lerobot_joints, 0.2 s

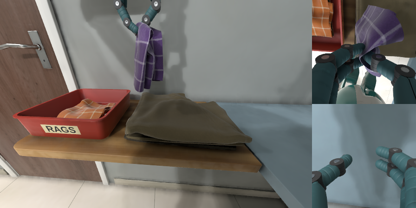R joints 100 78 -64 95 99 -97 0, 519 -313 159, -1 -1 -100, 76 65 -1, 36, tips 0 -27 146, 12 26 147, -12 26 147. L joints 138 84 -97 117 -63 87 -5, 418 230 225, 0 -1 -100, 46 -89 1, 0, tips 0 7 144, 12 -6 146, -12 -5 145. Torso joints 422. Base. Head 30 25. Camera 181 46 167, 78 45 -42, 50 -87 0
{"right_j1.pos": 99.5, "right_j2.pos": 78.2, "right_j3.pos": -64.0, "right_j4.pos": 94.7, "right_j5.pos": 98.6, "right_j6.pos": -97.4, "right_j7.pos": 0.3, "right_grip.pos": 28, "right_thumb_x.pos": 0.0, "right_thumb_y.pos": -27.1, "right_thumb_z.pos": 145.6, "right_index_x.pos": 11.5, "right_index_y.pos": 26.0, "right_index_z.pos": 146.7, "right_middle_x.pos": -11.5, "right_middle_y.pos": 25.7, "right_middle_z.pos": 146.6, "left_j1.pos": 138.1, "left_j2.pos": 83.9, "left_j3.pos": -97.2, "left_j4.pos": 117.1, "left_j5.pos": -63.2, "left_j6.pos": 87.0, "left_j7.pos": -4.6, "left_grip.pos": 0, "left_thumb_x.pos": 0.0, "left_thumb_y.pos": 7.1, "left_thumb_z.pos": 143.6, "left_index_x.pos": 11.5, "left_index_y.pos": -5.9, "left_index_z.pos": 146.2, "left_middle_x.pos": -11.5, "left_middle_y.pos": -4.7, "left_middle_z.pos": 145.4, "t1.pos": 422.3, "forward.pos": 0.0, "left.pos": 0.0, "turn_left.pos": 0.0, "pan.pos": 30.0, "tilt.pos": 25.1}

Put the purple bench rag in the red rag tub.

{"right_j1.pos": 99.4, "right_j2.pos": 78.1, "right_j3.pos": -64.0, "right_j4.pos": 94.6, "right_j5.pos": 98.5, "right_j6.pos": -97.3, "right_j7.pos": 0.3, "right_grip.pos": 29, "right_thumb_x.pos": 0.0, "right_thumb_y.pos": -27.6, "right_thumb_z.pos": 145.5, "right_index_x.pos": 11.5, "right_index_y.pos": 25.7, "right_index_z.pos": 146.7, "right_middle_x.pos": -11.5, "right_middle_y.pos": 25.8, "right_middle_z.pos": 146.6, "left_j1.pos": 138.6, "left_j2.pos": 88.6, "left_j3.pos": -98.6, "left_j4.pos": 118.7, "left_j5.pos": -63.8, "left_j6.pos": 88.0, "left_j7.pos": -7.5, "left_grip.pos": 0, "left_thumb_x.pos": 0.0, "left_thumb_y.pos": -17.1, "left_thumb_z.pos": 128.9, "left_index_x.pos": 11.5, "left_index_y.pos": 15.4, "left_index_z.pos": 134.6, "left_middle_x.pos": -11.5, "left_middle_y.pos": 14.4, "left_middle_z.pos": 134.8, "t1.pos": 422.8, "forward.pos": 0.0, "left.pos": 0.0, "turn_left.pos": 0.0, "pan.pos": 29.9, "tilt.pos": 25.0}
